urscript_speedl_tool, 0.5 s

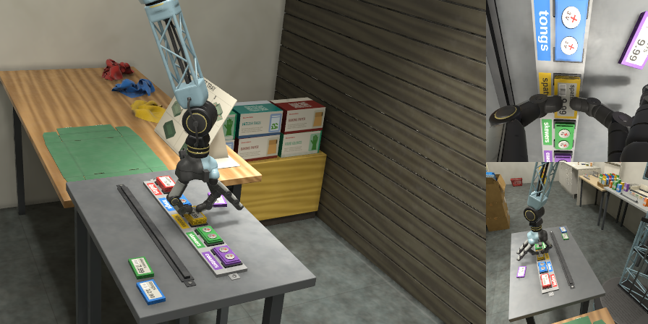R -59 813 1515, 1 100 0, 89 -1 46, 10, tips 0 -19 157, 30 125 157, 0 14 159, -30 125 157. Camera 846, 4 39 92, 100 -10 0

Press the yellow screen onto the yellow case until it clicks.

speedl(in_tool([0.000, -0.002, 0.015, 0.00, 0.00, 0.00]), a=5)
rq_move(238)
set_thumb([0.000, 0.000, 0.000])
set_index([0.000, -0.008, 0.006])
set_middle([0.000, 0.000, 0.000])
set_ring([0.000, -0.008, 0.006])
